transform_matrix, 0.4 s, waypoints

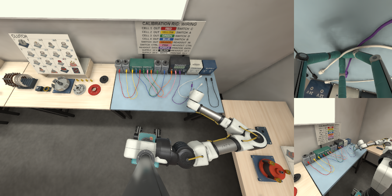R 564 -395 15, 46 -27 -85, 51 86 0, 1, tips 0 -12 198, 4 0 198, -4 0 199. Base. Camera 118 -2 915, 36 5 -93, 13 -99 -1
matrix: -0.732 0.505 0.456 0.564 0.429 0.863 -0.267 -0.395 -0.529 0.000 -0.849 0.015; gripper: 0.001; thumb: 0.000 -0.012 0.198; index: 0.004 0.000 0.198; middle: -0.004 0.000 0.199
base: 0.000 0.000 0.000

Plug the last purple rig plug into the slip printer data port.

matrix: -0.733 0.505 0.456 0.564 0.428 0.863 -0.267 -0.395 -0.529 0.000 -0.849 0.014; gripper: 0.000; thumb: 0.000 -0.018 0.199; index: 0.001 0.001 0.198; middle: -0.001 0.001 0.198
